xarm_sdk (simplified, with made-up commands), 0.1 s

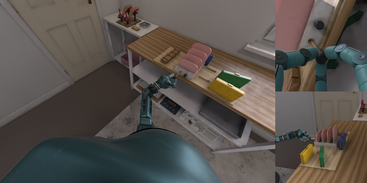R 666 19 795, 84 -49 -21, -14 17 -98, 14, tips 0 -14 150, 13 8 150, -14 8 151. Base. Camera 93 33 1355, 50 26 -83, 45 -89 0
arm.set_servo_cartesian([665.8, 18.7, 794.6, -102.0, 4.1, -121.2])
arm.set_gripper_position(79)
arm.move_thumb(0.0, -14.3, 150.2)
arm.move_index(13.2, 7.6, 150.1)
arm.move_middle(-13.8, 7.9, 151.1)
base.move(0.0, 0.0, 0.0)

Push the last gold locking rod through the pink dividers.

arm.set_servo_cartesian([696.1, 10.2, 795.1, -100.0, 5.0, -118.5])
arm.set_gripper_position(106)
arm.move_thumb(0.0, 8.7, 136.2)
arm.move_index(-19.8, -9.4, 123.7)
arm.move_middle(19.2, -10.1, 123.3)
